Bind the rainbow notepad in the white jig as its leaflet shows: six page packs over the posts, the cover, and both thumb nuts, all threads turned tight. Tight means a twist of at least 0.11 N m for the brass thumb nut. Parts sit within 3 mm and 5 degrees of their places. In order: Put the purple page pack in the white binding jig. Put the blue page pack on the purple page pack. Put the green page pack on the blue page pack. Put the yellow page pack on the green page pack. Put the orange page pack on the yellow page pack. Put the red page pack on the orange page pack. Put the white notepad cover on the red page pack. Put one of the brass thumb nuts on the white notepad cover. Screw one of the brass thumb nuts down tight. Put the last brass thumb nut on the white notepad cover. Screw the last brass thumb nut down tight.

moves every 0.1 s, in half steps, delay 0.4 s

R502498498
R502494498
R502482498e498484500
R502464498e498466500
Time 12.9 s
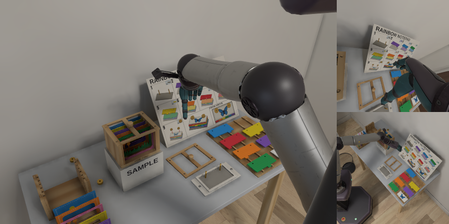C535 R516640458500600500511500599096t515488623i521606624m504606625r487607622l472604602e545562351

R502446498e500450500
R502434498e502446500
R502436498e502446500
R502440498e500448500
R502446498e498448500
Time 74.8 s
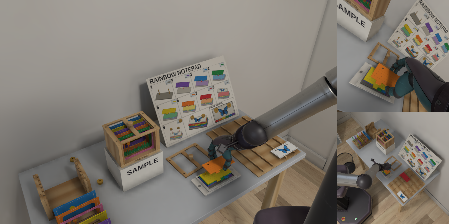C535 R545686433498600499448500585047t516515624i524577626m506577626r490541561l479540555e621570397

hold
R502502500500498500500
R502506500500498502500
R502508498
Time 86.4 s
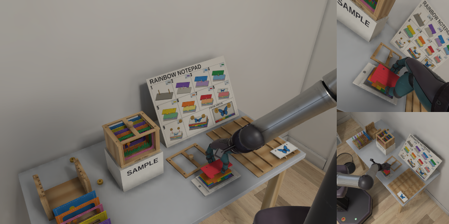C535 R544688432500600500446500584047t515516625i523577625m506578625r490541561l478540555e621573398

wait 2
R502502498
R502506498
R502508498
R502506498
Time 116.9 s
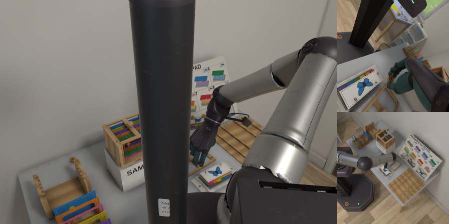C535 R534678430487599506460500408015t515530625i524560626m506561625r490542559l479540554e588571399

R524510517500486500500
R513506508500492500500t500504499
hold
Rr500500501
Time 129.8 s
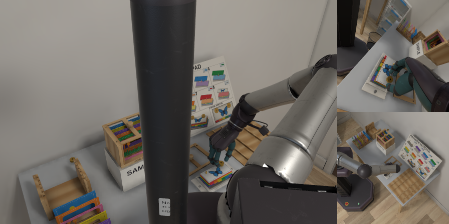C535 R549688439500600501424501435029t515524624i524568625m506569625r490540566l479539559e595579398

R498504500500484500500
hold
hold
hold
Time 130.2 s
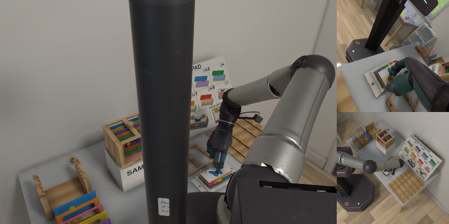C535 R549689439500600500456500410029t515524624i524568625m506569625r490540566l479539559e588582404

R500500500t500506500i500494500m500495500
R502502498i500491500
Ri500496500m500495500
R502500498500504500500t500505500i500496500m500495500
R500500498500516500500t500500499i500499500m500499500
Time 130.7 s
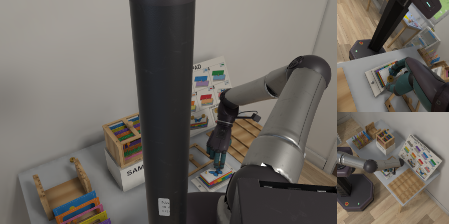C535 R549690439500600500460500408029t515524624i524568625m506569625r490540566l479539559e587583405

R500502498500534500500t500504498i499497499m500499499r500500499
R500502498500560500500t501509497i499495498m500497498r500500497l500500497
R500500498500586500500t501508499i499496499l501500497
R500500498500608500500t501506499i499497499m500498499r500500497
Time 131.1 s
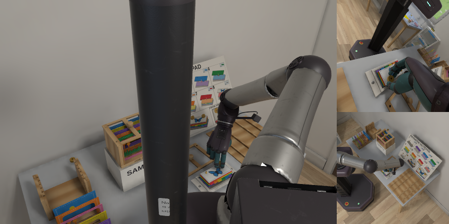C535 R549690439500600500459500409017t515530625i524562626m506563626r490540566l479539559e587583405

R500498498502624502500r500500497l501501498
R500500498502634502500t502508498i499496499m500497499l500500498
R502498500502638502500t502509498r500500497l500500498
R500498500500638502500t502510497i499495499r500500497l500500498
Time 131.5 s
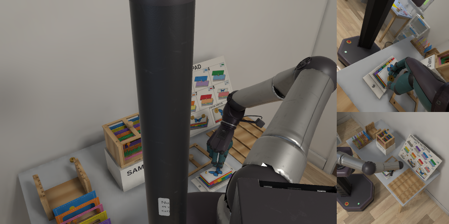C535 R549690439501600500428500430015t514531624i524561625m506562625r490540563l479539557e594581399

R500498500500638502500i499494498m499496498l500501498
R500500498502638500500r500501498l500501498
R502500498502636500500r500501498l500501498
R502498498502626500500e501488490
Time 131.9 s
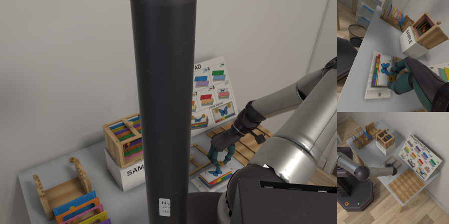C535 R549690439500600500400500492015t514531624i524561625m507562625r490540560l479540555e602576389

R504498497502616500500
R504498497502608498500t503510497m500496499r499501499l500501499e494516519
R501500496500602498500
R499498496500598498500
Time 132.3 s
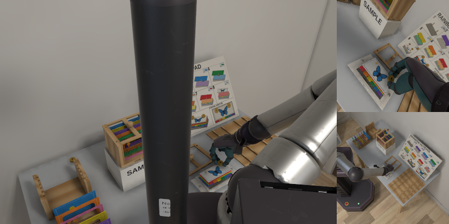C535 R548690439500600500433500574014t514532624i524561625m506561624r490541557l478541552e605569381

R498500498500598498500e469534557
R498498498500598498500
R498500498500600498500e460546564
R498498500500610498500
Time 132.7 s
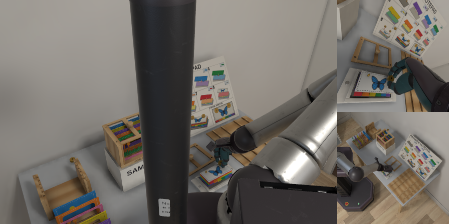C535 R549690439499600500492500600014t515532624i524561625m506561625r490542556l478542551e604572385

R498500500500620498500e450558567
R498498500500628498500
R498500498500634498500
R498498498500636498500e462566545
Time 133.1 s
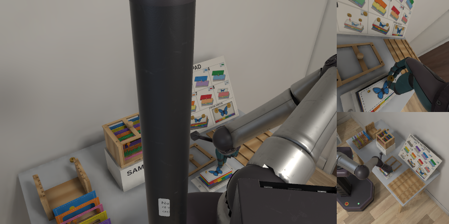C535 R549690439499600500542500591014t515532624i524561625m506561625r490542556l478542551e600576392

R498498498500638500500
R500498498500638500500
R500500498498638500500e482534516
R500500498498638500500
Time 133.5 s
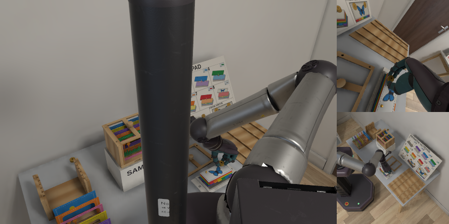C535 R549690439500600501596500528015t515531624i524561625m506561624r490542556l478542551e590589405

R500500498500634500500
R500498498500618500500
R502498498500596502500
R502498500500562502500
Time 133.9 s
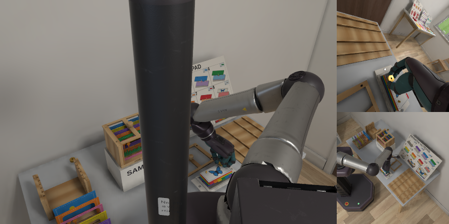C535 R549690439500600501591500458015t515531624i524561625m506561624r490542556l478542551e587596408

hold
hold
R500498498
hold
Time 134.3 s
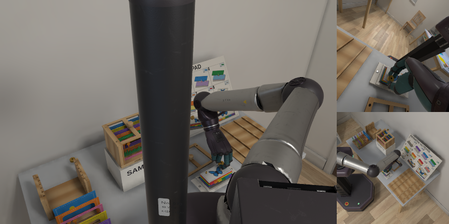C535 R549690439500600500535500406014t515531624i524561625m506561624r490542556l478542551e590601406

hold
Rt501505499i499497499m500499499
Rt499500500i500499500m500499500
Rt500498500i500502500m500502500
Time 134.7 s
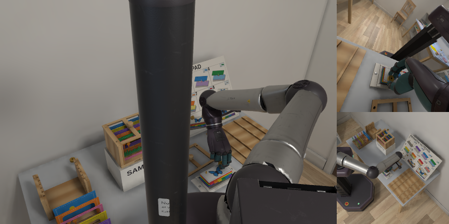C535 R549690439500600500527500404015t515531624i524561625m506561624r490542556l478542551e591601406

Rt500496500i500504500m500504500
Rt501496500i500505500m500505500
Ri500504500m500504500
Ri500503500m500503500r500499502l500499501
Rt500499500i500502500r500499506l501498505
R500496498500492500500m500502500r500499505l500498504
R500486498500476500500t500499500l501499506
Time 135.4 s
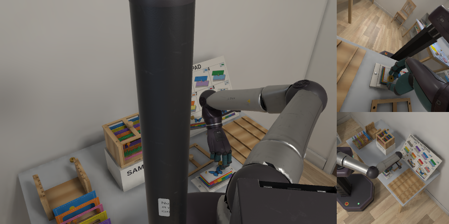C535 R549690439500600500527500404023t515527624i524565625m506565625r490542556l478542551e591601406

R500484498500452500500i500501500r500500502
R502488498500428500500r500500502l501499504
R500494498500406500500r500500502l500500502
R500498498500388498500r500500502l500500501e477466509
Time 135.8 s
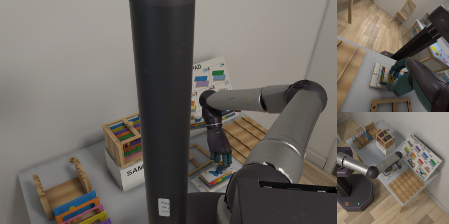C535 R549690439500600500528500404027t515526624i524568625m506568625r490541561l478540555e591601406

R500498498500376498500r500500502
R502498498500370498500r500500502
R500498498500368500500e506450485
R500498498500366500500
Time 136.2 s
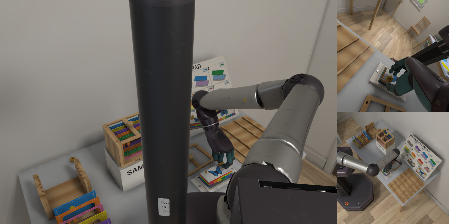C535 R549688439500600500561500421029t515525624i524569625m506569625r490541563l479539559e588596407

R500498498500366500500
R500498498502368500500e537444457
R499498496500372500500
R499498496500378500500e551452441
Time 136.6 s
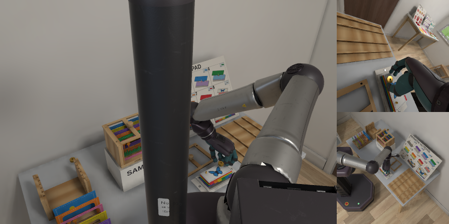C535 R549688439500600500599500485029t515525624i524569625m506569625r490540566l478539559e586588407

R501498496500388500500
R502498498502396502500
R502498498500402502500e546466435
R502498498500406502500
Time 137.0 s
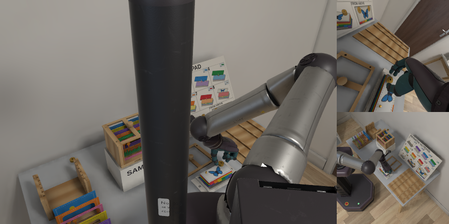C535 R549688439500600500574500567029t515525624i524569625m506569625r490540566l478539559e593577398

R502498498500406502500
R502498500502406502500
R502498500502404502500
R502498500500398502500
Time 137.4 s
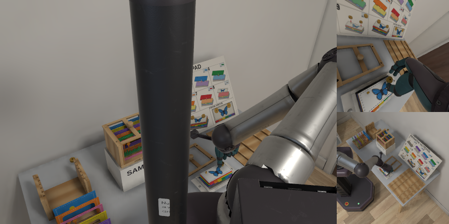C535 R549688439501600500521500598029t515525624i524569625m506569625r490540566l478539559e601570388

R504500499500388500500
R504498501500378500500
R506500499498372500500e502526518
R506498501498370500500
